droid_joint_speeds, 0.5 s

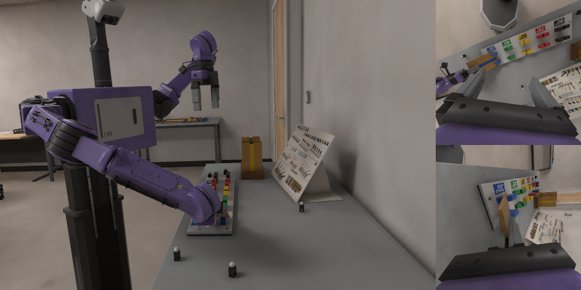R joints 83 17 61 54 143 85 132, 514 0 100, -45 74 -50, -25 43 86, 9. L joints 153 47 56 116 98 109 -159, 387 175 408, 0 0 -100, 0 100 0, 94. Torso joints 817. Base. Camera 1041 -674 472, -58 80 -19, 81 58 -5

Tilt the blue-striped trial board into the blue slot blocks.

[-0.06, 0.02, 0.11, 0.00, -0.10, 0.00, 0.04, 0.68, 0.00, 0.00, 0.00, 0.00, 0.00, 0.00, 0.00, 0.00, -0.001, 0.000, 0.000, 0.000]
